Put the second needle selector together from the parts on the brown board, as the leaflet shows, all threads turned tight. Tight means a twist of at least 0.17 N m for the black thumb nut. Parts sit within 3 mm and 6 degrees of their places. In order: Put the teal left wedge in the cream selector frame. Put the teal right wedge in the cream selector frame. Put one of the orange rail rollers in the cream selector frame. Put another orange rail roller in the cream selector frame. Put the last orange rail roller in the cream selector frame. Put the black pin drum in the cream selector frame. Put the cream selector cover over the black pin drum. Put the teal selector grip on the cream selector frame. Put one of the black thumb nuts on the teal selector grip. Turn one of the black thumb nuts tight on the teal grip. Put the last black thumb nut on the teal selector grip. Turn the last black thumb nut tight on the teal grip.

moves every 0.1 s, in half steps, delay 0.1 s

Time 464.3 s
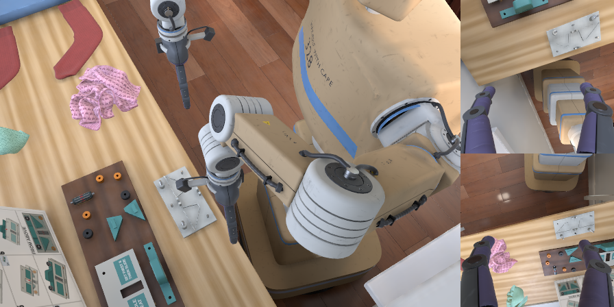C560 R470693413500600500523500403126t500426646i500574647e492608462 L497702336500600500477500597126t500575646i500426647e531613298

R502498502 L502498502
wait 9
B500499502
B499497506
B498494511
L504496503 B497491517
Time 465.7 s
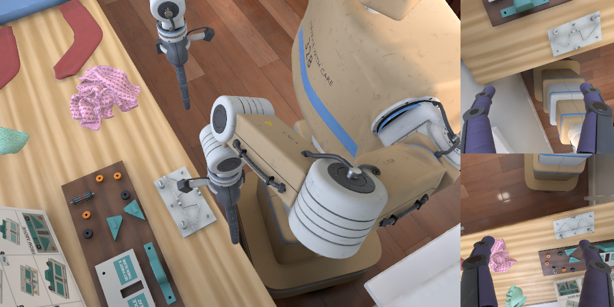C560 R470693412500600501524500403126t500426646i500574647e491608462 L498702336500600500476500597126t500575646i500426647e532613298

B496488523
B495485529
B494481535
B493478541
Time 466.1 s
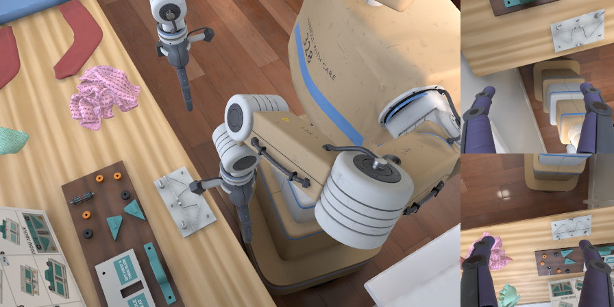C560 R470693411500600501531500405126t500426646i500574647e488608462 L504702336500600500469500595126t500575646i500426647e540613301

B492476546
B492474549
B492471555
B491469559
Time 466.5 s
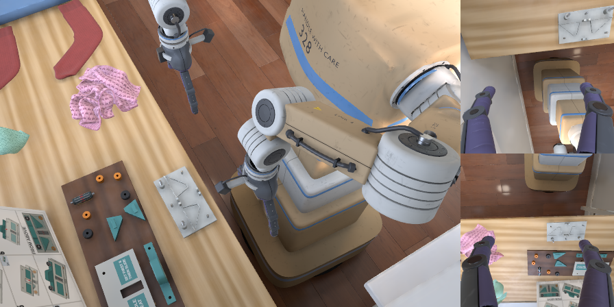C560 R471693407500600501544501410126t500426646i500574647e481608461 L515702339500600500455500589126t500575646i500426647e555613309

B490467563
B490465567
B489462570
B489461573
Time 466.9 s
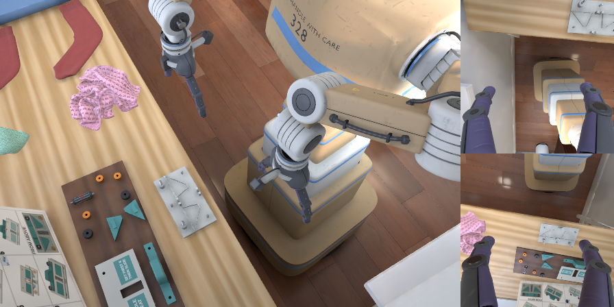C560 R473693402500600501564501423126t500426646i500574647e470608456 L531702345500600500436500577126t500575646i500426647e579613327

B489460576
B488457580
B488456582
B488456584
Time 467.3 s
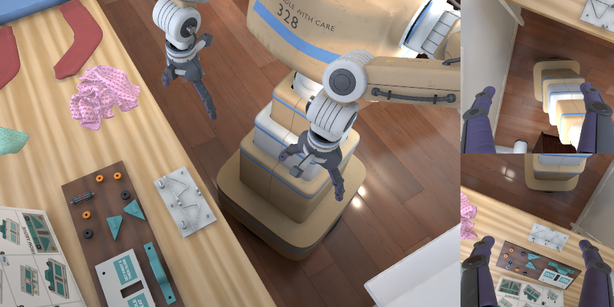C560 R476693398500600500580501440126t500426646i500574647e461608450 L546702356500600500420500560126t500575646i500426647e597613349

B487455585
B487454585
B488454586
B488455585
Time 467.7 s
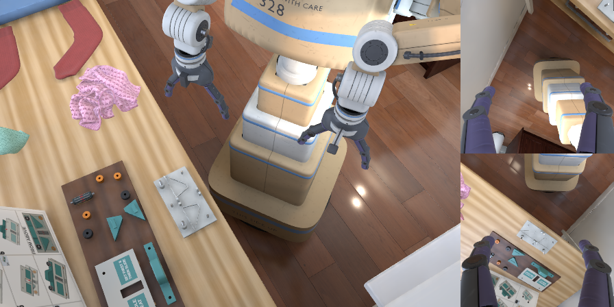C560 R481693394500600500593501463126t500426646i500574647e453608440 L560702372500600500407500537126t500575646i500426647e611613379

R500498502 B488455583
B488455583
B488457582
B488457582
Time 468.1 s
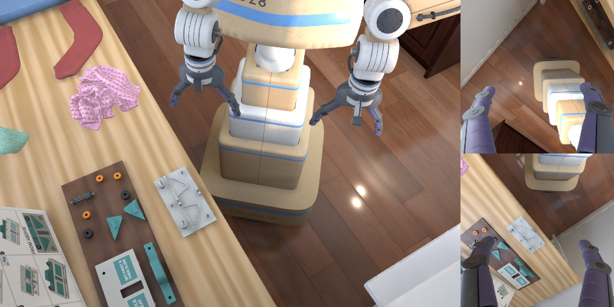C560 R486693392500600500599501484126t500426646i500574647e449608432 L567702387500600500401500515126t500575646i500426647e615613401

B489458578
B489460575
B489460574
B489463570
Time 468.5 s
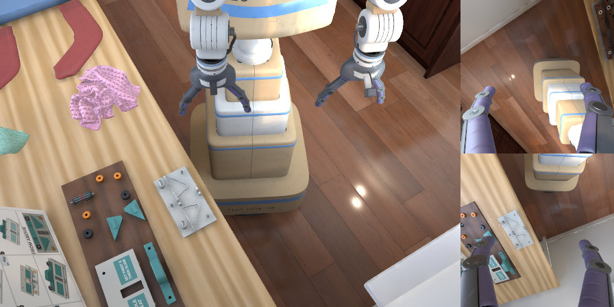C560 R492693390499600500599500510126t500426646i500574647e445608418 L571702407500600500401500489126t500575646i500426647e613613437

B489464568
B490466563
B491469558
B492471555
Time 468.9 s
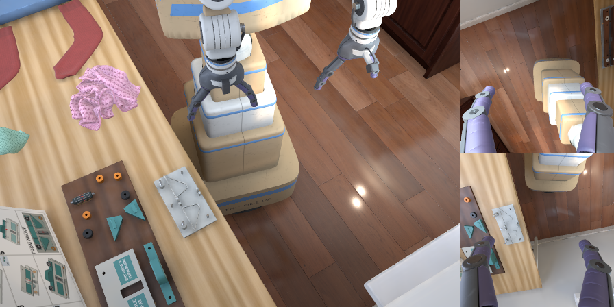C560 R496693391500600500596500527126t500426646i500574647e445608411 L571702421500600500404500472126t500575646i500426647e608613455

B492474550
B493477543
B494479540
B494482534
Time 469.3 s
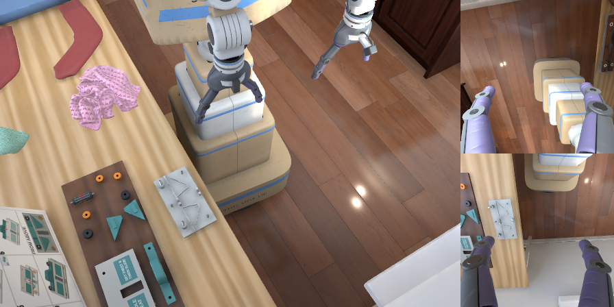C560 R499693391500600500590500543126t500426646i500574647e447608402 L569702433500600500410500457126t500575646i500426647e599613475

B495485527
B496488522
B497491517
B498494511
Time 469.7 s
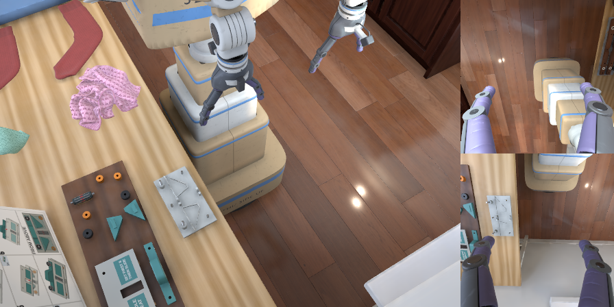C560 R501693392500600500587500548126t500426646i500574647e447608399 L568702438500600500413500451126t500575646i500426647e595613481

B499498505
hold
hold
hold
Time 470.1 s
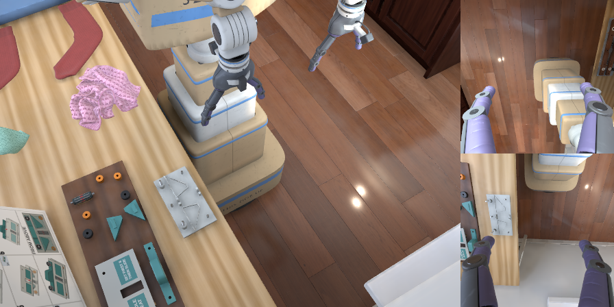C560 R501693392500600500587500550126t500426646i500574647e448608398 L567702440500600500413500450126t500575646i500426647e594613484

hold
R494500499t500509500i500491500
R488502496t500512500i500488500
R483506494t500511500i500489500
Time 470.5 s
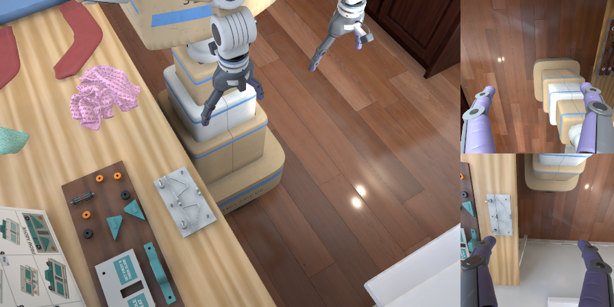C560 R500693391500600500587500550116t500433647i500566647e447608397 L567702440500600500413500450126t500575646i500426647e594613484

R477510491t500508499i500490499
R469512488t500506500i500489500
R462516483t500505500i500489500
R457520478500502500500t500506500i500488500
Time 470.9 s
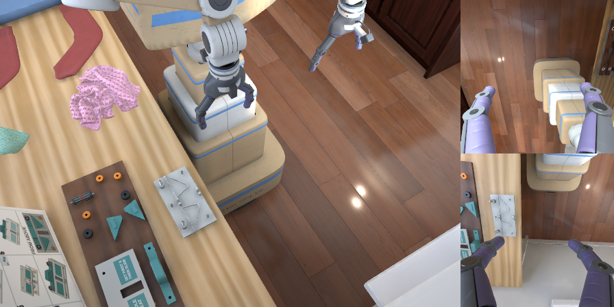C560 R495696388500600500587500550094t500443646i500553647e442610394 L567702440500600500413500450126t500575646i500426647e594613484

R451522475t500507500i500489497
R445524472t500508500i500489492
R442528470t500508500i500488486
R440530469500502500500t500508498i500488487
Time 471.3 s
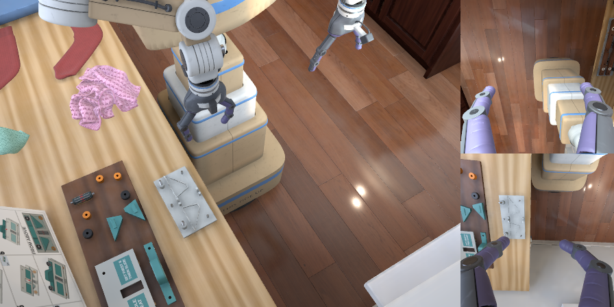C560 R485701383500600500587500549073t500450646i500540642e435613391 L567702439500600500413500450126t500575646i500426647e594613484

R440530469t500508494i500489491e456514486
R442528470t500508491i500489496
R442526470t500510488i500491499
R442528470498502500500t500511489i500489500
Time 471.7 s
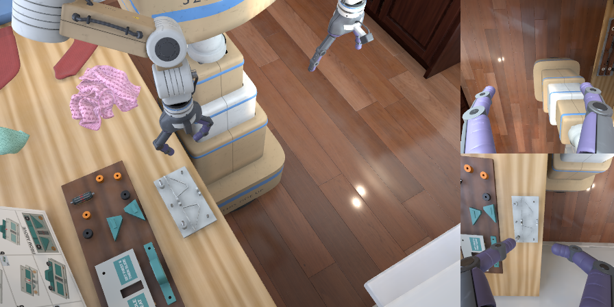C560 R472708375500600501588500548048t500461639i500526631e424616387 L567702439500600500413500450126t500575646i500426647e594613484

R442528470t500509493i500495500e454536485
R440528469t500507497i500495500
R442528470t500505500i500497500
R442528470t500505500
